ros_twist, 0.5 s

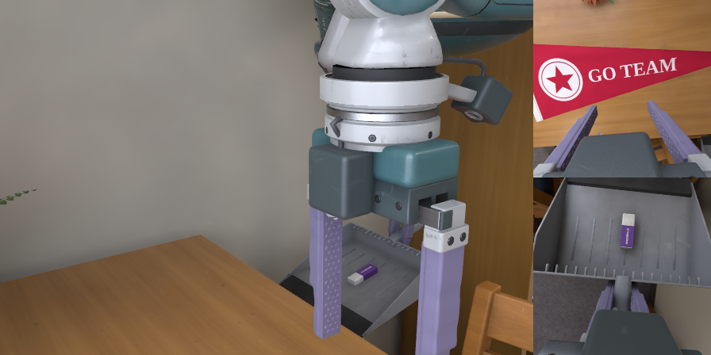R -172 -213 732, 15 0 -99, 0 -100 0, 22. L 397 295 973, 0 0 -100, 0 -100 0, 80. Camera 625 522 1174, -53 -80 -27, -83 55 -2

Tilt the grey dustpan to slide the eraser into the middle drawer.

right_twist: {linear: {x: -0.012, y: 0.000, z: -0.090}, angular: {x: -0.01, y: 0.22, z: -0.01}}
right_gripper: {position: 0.000}
left_twist: {linear: {x: 0.000, y: 0.000, z: 0.000}, angular: {x: 0.00, y: 0.00, z: 0.00}}
left_gripper: {position: 0.080}
